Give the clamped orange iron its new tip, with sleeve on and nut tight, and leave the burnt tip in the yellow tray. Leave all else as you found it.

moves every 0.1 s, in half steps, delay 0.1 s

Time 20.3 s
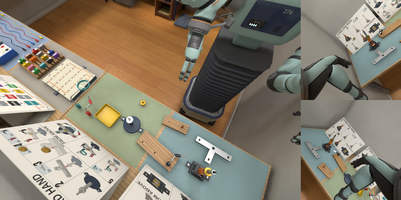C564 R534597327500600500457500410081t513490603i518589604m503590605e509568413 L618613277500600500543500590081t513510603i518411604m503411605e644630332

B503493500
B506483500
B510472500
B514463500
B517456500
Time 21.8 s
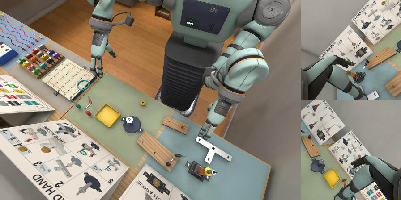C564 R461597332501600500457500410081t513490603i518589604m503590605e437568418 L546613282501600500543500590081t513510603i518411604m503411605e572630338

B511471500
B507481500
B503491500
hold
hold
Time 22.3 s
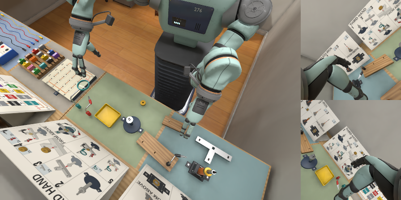C564 R446597333501600500457500410081t513490603i518589604m503590605e422567419 L531613283501600500543500590081t513510603i518411604m503411605e557630339

hold
hold
hold
hold
hold
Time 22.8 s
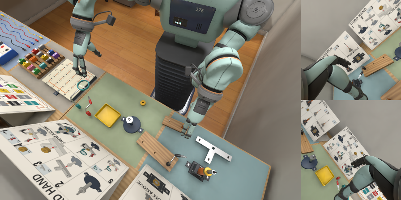C564 R447597333500600500457500410081t513490603i518589604m503590605e422568419 L532613283500600500543500590081t513510603i518411604m503411605e557630339

hold
hold
hold
Lm500502500
Li498500500m500517498
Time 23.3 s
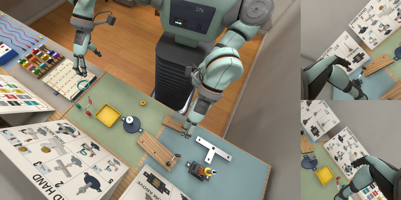C564 R447597333500600500457500410081t513490603i518589604m503590605e422568419 L532613283500600500543500590081t513510603i518411604m503411605e557630339

Li496500500m500540486
Li496500500m501548466
Li497500500m502535461
Lm502515471
hold
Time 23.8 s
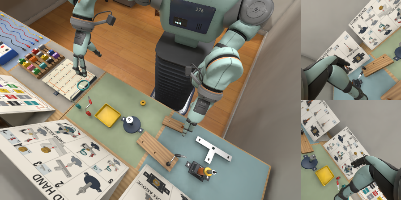C564 R447597333500600500457500410081t513490603i518589604m503590605e422568419 L532613283500600500543500590061t513510603i514411604m505462571e557630339

Lm500500495
Lm500500498
L502496500500502500500
L494490495496508500500
L485482488494516499500
L478476481492526499500e540486450
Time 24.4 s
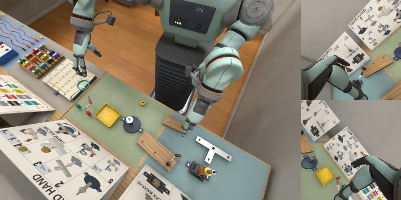C564 R447597333500600500457500410081t513490603i518589604m503590605e422568419 L531612283501600499545501589061t513511603i513411604m505463562e558630338

L474474477490534497500e560480434
L477478475492540495500e572470427
L487482474499544494500e585458423
L501488474507544493500e597444422
L521496470515538494500e606434429
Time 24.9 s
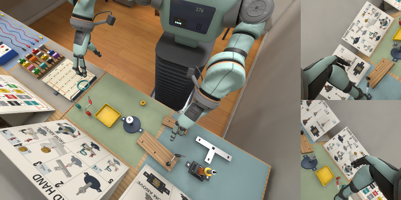C564 R447597333500600500457500410081t513490603i518589604m503590605e422568419 L524607276504600492572502570061t513511603i513411604m505463562e573622321

L546498467521528496500e613424440
L571492461528518501500e618416455
L591480458533506508500e618412469
L604468455532496516500e614412484
L608456453530486523500e605418499
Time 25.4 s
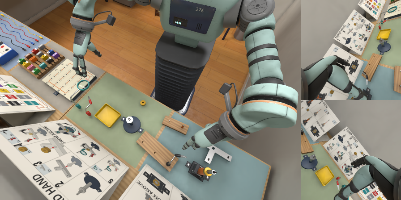C564 R447597333500600500457500410081t513490603i518589604m503590605e422568419 L538605266507599512585488551061t513511603i513411604m505463562e604601306

L608444453523478527500e593424512
L603440457517474528500e578438519
L592440464511474525500e564450523
L573450474508480521500e546460521
L550464483504486517500e531474515
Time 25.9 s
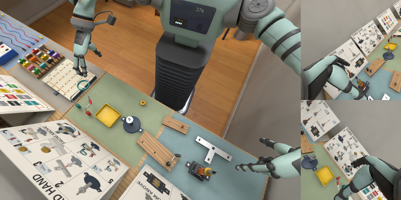C564 R448597333500600500457500410081t513490603i518589604m503590605e422568419 L565592254480593531576496564061t513511603i513411604m505463562e629582309

L527480493501492508500
hold
hold
hold
hold
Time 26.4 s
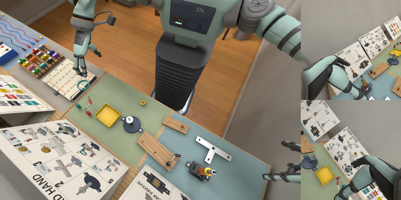C564 R447597333500600500457500410081t513490603i518589604m503590605e422568419 L571587251471591531572500570061t513511603i513411604m505463562e634578312

hold
hold
L500496504
L499494506
hold
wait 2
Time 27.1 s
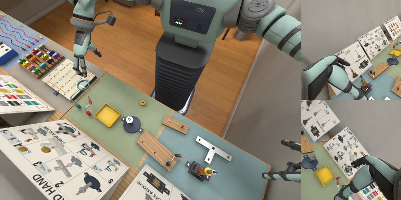C564 R447597333500600500457500410081t513490603i518589604m503590605e422568419 L571586252471591531572500569061t513511603i513411604m505463562e634578312

R500504502 L500504502
R500518500e498514496 L500518500e497524494
R498534500e497528494 L500534500e497544490
R498546498502500498500e493540493 L498548498502500500500e499556488
R498550498e493544493 L498552498e503556490
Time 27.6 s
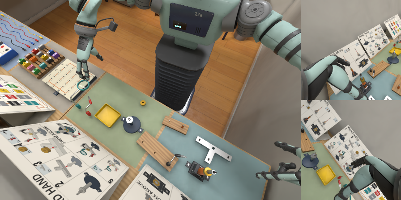C564 R447603333500600500457501410081t513490603i518589604m503590605e422571419 L571593251471591531572500569061t513511603i513411604m505463562e634583311

R500546502e493546493 L500548502e505554490
R502538504e493544493 L502538504500500500500e505548490
R502538504e493546491 L501538506e503548490
R500534504e493544491 L502532504e501544490
R500532504e493540491 L500530502e501540490
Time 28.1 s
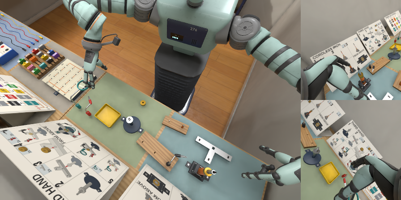C564 R447617332501600501457501410081t513490603i518589604m503590605e420583418 L571607251471590531572499569061t513511603i513411604m505463562e636597309

R502534502e493542489 L500532504e501542488
R500534502e493546489 L502532504e503546490
R500530504e493546491 L502528504e503544490
R501520506498500502500e493546489 L501518506e501540490
R503504506e495530491 L503504508498500500500e499526492
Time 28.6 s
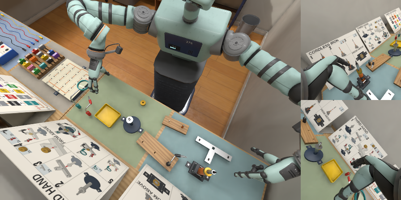C564 R447626333501600501457501410081t513490603i518589604m503590605e418595416 L571616251471590531572499570061t513511603i513411604m505463562e638609307

R503494506 L503492506e498510498
Le496496498
hold
hold
R496500500 L496502498
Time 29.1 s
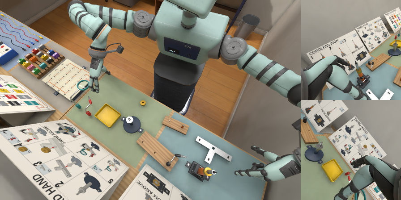C564 R448626334500600500457500410081t513490603i518589604m503590605e417598416 L572615252471591530572500570061t513511603i513411604m505463562e639611306

R489498509 L489504493504500504500t500494501i500505501
R481492522500502500500 L477508485509500509500t500489501i500511501
R468488535500506500500 L465516474518500518500t500488501i500512501
R455484543500508500500 L456528463527500529500t500487500i500513500
R448482551500508500500 L452542461534502536500t500488500i500513500
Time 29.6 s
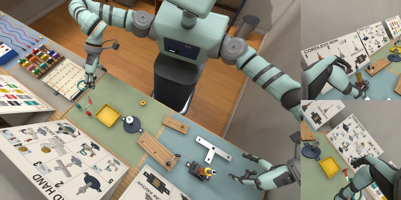C564 R442624339500600500454500411081t513490603i518589604m503590605e417597422 L565618247462583540572500569044t513500605i513423605m505463562e634614303

R446480556500510500500 L456552465538502536500t500488500i500512500e427556470
R443478558500512500500 L462564480536500534500t500493500i500506500e436570481
R443478558500514500500 L468570497529500529500t501481497i501517497m500500498e453576493
R443478558500512500500 L479564508516500518500t500498500i500502500m500500501e472568501
R444480556502512500500 L487552513507500507500t500498500i500504500m500500501e485554506
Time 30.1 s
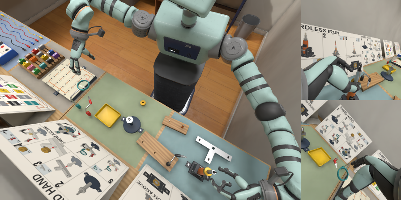C564 R428620352500600500446500416081t513490603i518589604m503590605e424591444 L554632241443554562573500568022t513485604i513438605m505463562e618630297

R448482553502510500500 L491538513502500502500t499505501i499493501m500500501e491536505
R457484546500508500500 L493526509
R468486535 L495512506t500502500
R479490524 L500504504
R489494513502502502500
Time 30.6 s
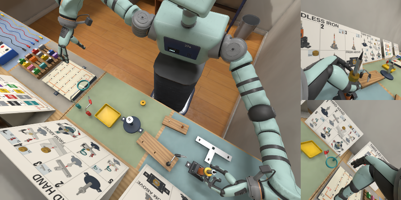C564 R415616365501600500440500420081t513490603i518589604m503590605e432588457 L551642244441550563573500568022t513484604i513437605m505463562e617639299

hold
R502498500500500500500
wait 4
R502496502
hold
hold
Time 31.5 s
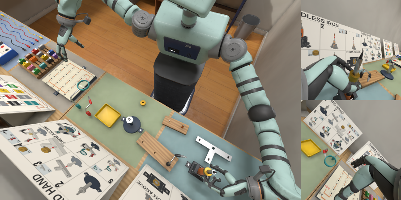C564 R414615366500600500439500420081t513490603i518589604m503590605e433588458 L551642244441550563573500568023t513485604i513436605m505463562e617640299

hold
L500496500t500495500i500504500
L498496498
Lt500495500i500504500
Lt500496500i500504500
Lt500501500i500504500
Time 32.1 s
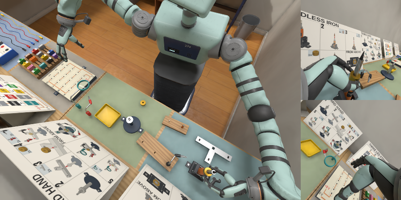C564 R414615366500600500439500420081t513490603i518589604m503590605e433588458 L551642243441550563573500568017t513481604i513440605m505463562e617639298

Li500504500
Li500504500
Li500504500
Lt501492498i501507498
L502498504500496500500t502476493i503521492m500500498
L506498505500478500500t504463484i506533482m500500497
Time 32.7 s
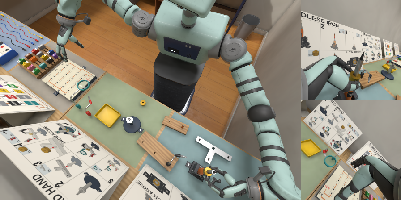C564 R414615366500600500439500420081t513490603i518589604m503590605e433588458 L551642243441550563573500568014t513481604i513445605m505463562e617639298

L507498507500460500500t504461481i507535479
L507498509500452500500t505461481i507536479m500500497
L507498507500450500500i507536478
R502498502 L505498507500448500500m500500497
L503498508500450500500i507537477
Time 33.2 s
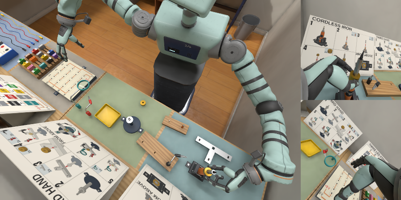C564 R414615366500600500439500420081t513490603i518589604m503590605e433588458 L551642243422551536542499591011t512478604i514445605m505463558e632645306

L503498508500450502500
L503498508500454502500i507537478m500500497e536484522
L501498508500472502500e517494510
hold
hold
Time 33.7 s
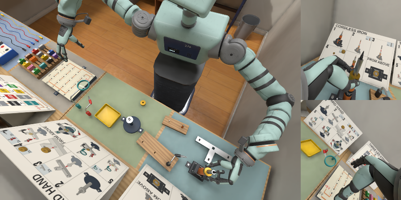C564 R414615366500600500439500420081t513490603i518589604m503590605e433588458 L551642244413550506506500600011t512477604i513445605m506463554e644641313

Lt506463481m500499499
Lt505471488i505530485
L502498502500494500500t501489498i501511497m500500499
L502498504500490500500t500501500i500499500m500501501
L500496504498492500500t499501500m500501501
L502496502498500496500t499502500i500499500
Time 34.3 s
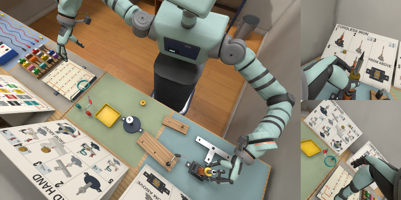C564 R414615366500600500439500420081t513490603i518589604m503590605e433588458 L552642244413550502503500600013t512479604i513444605m506463553e645641314

L509496495498518480500t500502500i500499500
L517494490494534463500t500506500i500495500m500500501
L521492488493542457500t501510500i500491500m500500504
L519492490492540459500t501508500i500493500m500500505
L513492495495526473500t501504500m500500505
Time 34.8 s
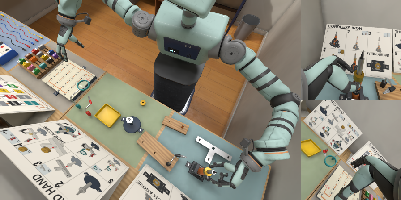C564 R414615366500600500439500420081t513490603i518589604m503590605e433588458 L555642242429568516523501597022t512485604i513438605m506464555e642634309

Lm500500505
Lt500499500i500499500
hold
hold
hold
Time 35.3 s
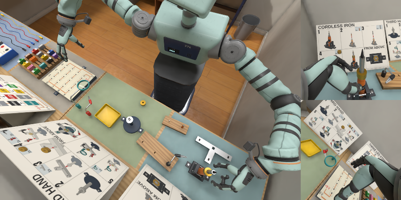C564 R414615366500600500439500420081t513490603i518589604m503590605e433588458 L557642242440577522534500594027t513488604i513434605m506464562e639631307

L500498500
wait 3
Li500499500m500500501
Lt500505501i501493501m499499510
Lt500513501i504487501m499492527
Lt500519500i505481499m499468540
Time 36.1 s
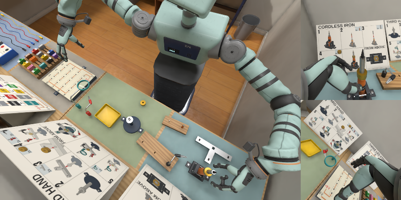C564 R414615366500600500439500420081t513490603i518589604m503590605e433588458 L557642242439577522534500594031t513491605i513429606m505464568e639631307

Lt500517498i505486498m501450532
Lt500511498i504490498m501460517
Lm501474502
Lm500488499
hold
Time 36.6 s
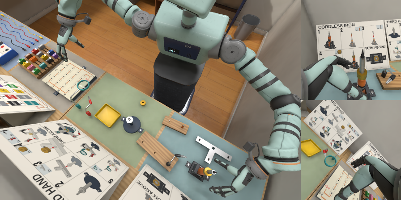C564 R414615366500600500439500420081t513490603i518589604m503590605e433588458 L557642242439576522534500594081t513510603i520411604m505415605e639631307

L498496502t500494501i500508501m500508500
L494496503t500489501i500512501m500513500
L489496507t500487501i500512500m500512500
L489496507t500488500i500511500m500512500
L489498507t500489500i500512500m500512500
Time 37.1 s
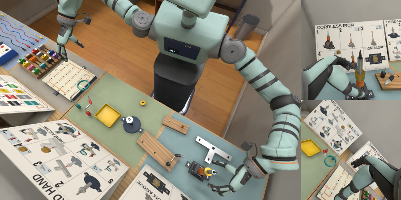C564 R414615366500600500439500420081t513490603i518589604m503590605e433588458 L555642242440577522534500594066t513501605i520422605m505422605e638631306

L489498507t500488500i500513500m500512500
L491496505t500487500i500512500m500511500
L493496505t500496500i500501500m500501500
L493496505t500491499i500503500m500504499
L495496506t500499500i500502500m500502500
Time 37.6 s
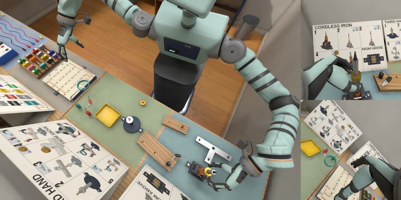C564 R414615366500600500439500420081t513490603i518589604m503590605e433588458 L552642243439577522534500594036t513485605i520437605m505437605e637632306

L498496504t500498500m500502500
L498498502t501491498i500506499m500506499
L498498498t500498500i500501500m500501500
L499496492t500492498i500504499m500504499
L487496489t500501501i500498501m500498501
